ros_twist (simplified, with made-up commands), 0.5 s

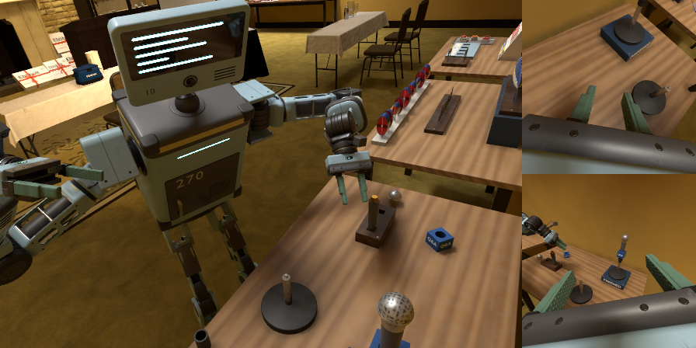R 378 -334 1300, 68 72 -16, 72 -60 34, 110. L 518 246 1048, 61 -36 -71, -50 -87 0, 41. Base. Camera 1002 -315 1600, -73 43 -53, 56 82 -11

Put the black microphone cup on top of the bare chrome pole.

right_twist: {linear: {x: 0.060, y: 0.062, z: -0.076}, angular: {x: -0.28, y: 0.06, z: 0.20}}
right_gripper: {position: 0.110}
left_twist: {linear: {x: 0.000, y: 0.000, z: 0.000}, angular: {x: 0.00, y: 0.00, z: 0.00}}
left_gripper: {position: 0.041}
cmd_vel: {linear: {x: 0.000, y: 0.000}, angular: {z: 0.000}}
